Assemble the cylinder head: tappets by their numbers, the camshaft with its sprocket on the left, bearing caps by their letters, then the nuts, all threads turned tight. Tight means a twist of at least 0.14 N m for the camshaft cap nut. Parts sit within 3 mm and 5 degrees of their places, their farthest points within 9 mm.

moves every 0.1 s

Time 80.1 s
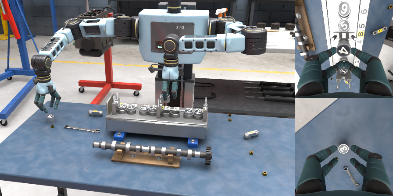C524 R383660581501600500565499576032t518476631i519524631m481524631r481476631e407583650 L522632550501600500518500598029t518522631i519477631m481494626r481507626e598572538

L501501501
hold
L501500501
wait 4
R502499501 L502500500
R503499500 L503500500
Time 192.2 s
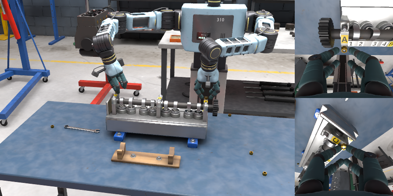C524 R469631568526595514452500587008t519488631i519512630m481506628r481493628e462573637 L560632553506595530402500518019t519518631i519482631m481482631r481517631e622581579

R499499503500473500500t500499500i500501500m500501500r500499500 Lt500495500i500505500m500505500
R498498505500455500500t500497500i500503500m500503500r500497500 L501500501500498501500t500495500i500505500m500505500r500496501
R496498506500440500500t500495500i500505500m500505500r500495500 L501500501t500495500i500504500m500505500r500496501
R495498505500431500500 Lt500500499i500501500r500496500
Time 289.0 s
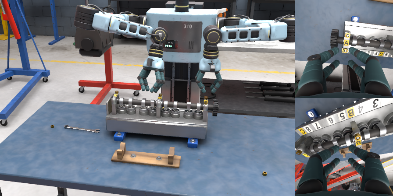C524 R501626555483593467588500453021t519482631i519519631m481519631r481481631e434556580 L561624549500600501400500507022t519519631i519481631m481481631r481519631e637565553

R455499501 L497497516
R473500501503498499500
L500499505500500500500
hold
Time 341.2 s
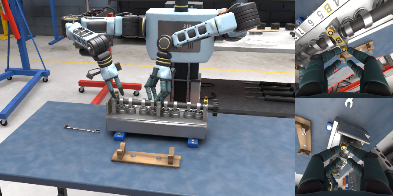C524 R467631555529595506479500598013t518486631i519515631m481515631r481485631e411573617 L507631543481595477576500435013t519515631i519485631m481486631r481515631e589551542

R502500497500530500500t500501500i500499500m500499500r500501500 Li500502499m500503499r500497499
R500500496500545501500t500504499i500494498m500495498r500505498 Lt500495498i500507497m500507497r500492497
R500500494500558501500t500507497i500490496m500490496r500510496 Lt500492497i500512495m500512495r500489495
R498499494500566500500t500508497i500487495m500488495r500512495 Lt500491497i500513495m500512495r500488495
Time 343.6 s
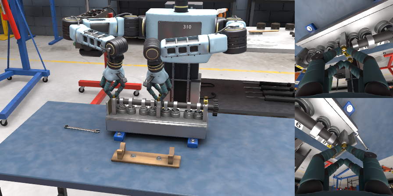C524 R460631558484596524419501442008t519488630i519513630m481506628r481494628e417572599 L512631549516595525416500555008t519512631i519488630m481494628r481506628e580572540

R506499503500549501500i501488495 L507499494500579500500e479493506
R504499502500532501500i501488495 L505499493500579500500e485492505
Rt500508497i501488495 L504499492500577500500e490491504
Ri501488495 L502500493500567500500
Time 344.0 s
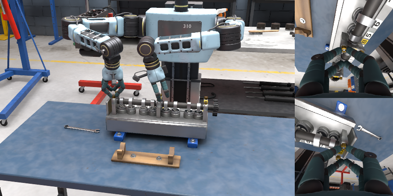C524 R462631558495595530402500483009t518488631i519512630m481506628r481494628e416571601 L514631546529596501496500600008t519512631i519488630m481494628r481506628e574569541

Ri501488496 L501500495500553500500
Ri502488495 L501500497500534500500
Ri502489495
Ri502488495
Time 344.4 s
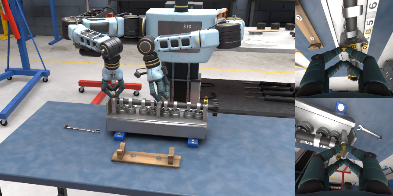C524 R462631558495595530401500484008t518487631i519512631m481506628r481494628e416572601 L514631544528596490534500594008t519512631i519488631m481494628r481506628e574567541

Ri502489495
Ri502489495
Ri502489495 L502500500499500500500
Ri502489495
Ri502489495
Rt500506498i501492497m500496499r500504499 L501500501500498500500t499494498i500509497m500505498r500495498
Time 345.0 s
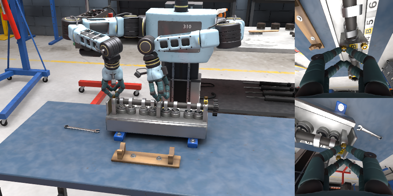C524 R462631558495595529401500483008t518487631i519512630m481506628r481494628e416572601 L514631544528596490534500594008t519512631i519488631m481494628r481506628e574567541

Rt500502499i500497499m500499499r500501499 L502500502500489501500t500498499i500503499m500502499r500498499
Rt500499500i500501500m500501500r500499500 L502500503501476502500t500501500i500499500m500499500r500501500
Rt500497500i500503500m500503500r500497500 L502499505500459503500t500503500i500497500m500497500r500503500
Rt500496500i500505500m500505500r500496500 L502499507500446502500t500505500i500495500m500495500r500505500
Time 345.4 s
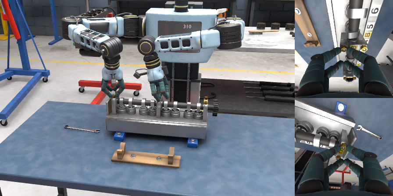C524 R462631558495595529401500483012t518485631i519513631m481507629r481492628e416572601 L514631545528596496515500599012t519514631i519486631m481492629r481508629e575568541

Ri500504500m500504500 L500499508500437501500
R501499501500498500500m500505501r500496501 L499499508500434500500i500498500m500495501r500504501
R500499500500487500500t500499500i500502500m500506502r500494502 L497498508502432497500i500499500m500494501r500505501
R499499500500474500500m500506502r500494502 L496498507505432495500i500499500m500494502r500506502
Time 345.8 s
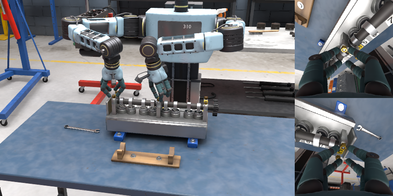C524 R462631558494595529402500480019t518482631i519517631m481513629r481488629e416572601 L514631548524596514448500586019t519518631i519483631m481487629r481512629e577570540

R497499498500455500500t500499500r500495501 L495498505508431494500t500501500
R496498497500441500500m500503501r500496501e502496495 L494499503509432494500m500497501r500504501
R496498496500431500500m500502501e502495497 L494501502509432496500m500498501e525505494
R496498495500427500500e500496501 L495502501508434498500e532505494
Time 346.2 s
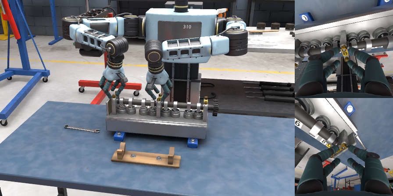C524 R460631557480596522427500432021t518481631i519518631m481517631r481483631e417571599 L511631549510593536404500528021t519519631i519482631m481483631r481517631e582573539

R497498494500425500500e497497506 L496502501505442499500e534501497
R498499493500425500500m500501500e496498511 L497501500503453500500m500499500
R500499492500425500500 L498500501501470500500
R502499492500425501500
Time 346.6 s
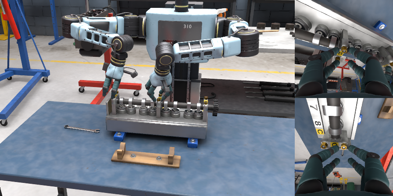C524 R459630555471596503489500401021t518481631i519518631m481518631r481482631e416570602 L509631549490591540403500476021t519519631i519482631m481482631r481518631e591573538

R504499493500424501500
R505499494500424501500
R506499495500424500500
R508500496500425500500
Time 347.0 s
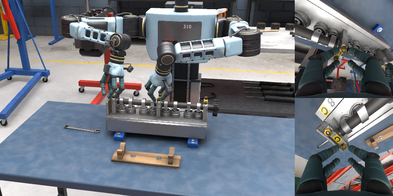C524 R460630551480596479573500432021t518481631i519518631m481519631r481482631e412572612 L509631549487591539405500468021t519519631i519482631m481482631r481518631e592573538

R509501497499425500500
R510502498499427500500
R508502500499436500500
R507502501499449500500e499501517
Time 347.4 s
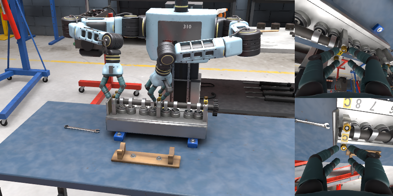C524 R463631550501596471600500503021t518481631i519518631m481519631r481482631e411574622 L509631549487591539405500468021t519519631i519482631m481481631r481518631e592573538

R504500501499467500500e500499509
R503500501e501498504
hold
hold
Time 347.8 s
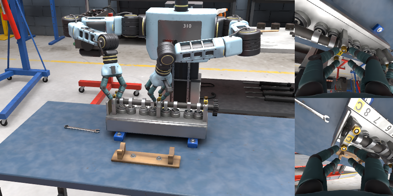C524 R464631550509596472595500531021t518481631i519518631m481519631r481482631e410574625 L509631549487591539405500468021t519519631i519482631m481481631r481518631e592573538

hold
hold
hold
R502499501500499501500t500505500i500496500m500495500r500504500 Lt500496500i500505500m500505500r500496500
hold
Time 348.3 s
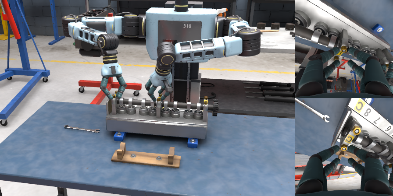C524 R464631550509596472595500532017t518484631i519517631m481517631r481483631e410574625 L509631549487591539405500468017t519517631i519483631m481483631r481517631e592573538

Ri500496500m500495500r500504500 Lt500496500i500505500m500505500
R502499501500499500500t500505500i500496500m500495500r500504500 Lt500496500i500505500m500505500r500496500
Rt500505500i500496500m500495500r500504500 Lt500496500i500505500m500505500r500496500
Rt500499500i500496500r500504500 Lt500496500i500501500
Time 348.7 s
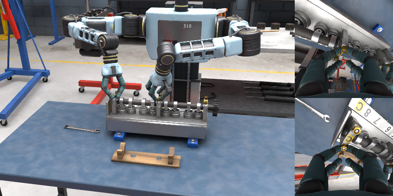C524 R464631550509596472594500533010t518487632i519513631m481511631r481488631e410574624 L509631549487591539405500468010t519513631i519487632m481489631r481512631e592573538

Rt500508497i500489496m500489495r500510496 Lt499494498i500511496m500510496r500491497
Rt500521489i500470482m500471482r500528483 Lt499480489i500532480m500529482r500472483
R501500501t500531480i500459468m500462468r500538469 Lt500470480i500544464m500539467r500461468
Rt500527483i500463472m500469475r500531476 L501500501t500474484i500540470m500531475r500468476
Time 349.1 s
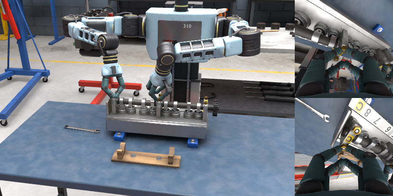C524 R464632550510596472594500533006t518489630i519511631m481504628r481494628e410574624 L509631549487591539405500468006t519511630i519489631m481496628r481506628e592573538

Rt500526485i500464474m500470477r500530478 Lt500476486i500537473m500529478r500471479
Rt500525486m500471479r500529479 Lt500477487i500537474m500528479
Rm500471478r500530478 Lr500472480
hold
R501499501500503500500 L502500501500502501500t500478487i500536475m500527480
R500499501500514500500 L503501501500513501500r500473480
R498500501500528500500 L504501502500527501500
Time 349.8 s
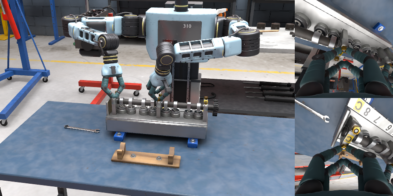C524 R464632550509596472595500530006t518489630i519511631m481504628r481494628e410574624 L509631549488591540404500471006t519511630i519489631m481496628r481506628e591573538

R497500502500538500500i500464475r500529479 L505501502500537500500t500477486i500536474m500528479r500472479
R497500502500542500500 L505501501500541500500t500476486i500538472m500529477r500470478
R497500502500542500500 L506501501500541500500t500475485i500539470m500530475r500469476
R497499502500541500500e503495481 L506500500500540500500t499474484i500541468m500532473r500468474
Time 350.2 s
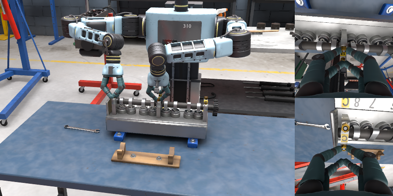C524 R462632550497596471599500489006t518489630i519511631m481504628r481494628e411574621 L511631550505591541401500511006t519511629i519489631m481496628r481506628e583574539

R497499503500538501500t501524486m500472479 L505500500500537500500i500541467r500467473
R498499503500533501500 L505500500500533500500t499473484i500542466m500533472
R499499503500523501500 L504500500500523500500r500466472
Lt499473483
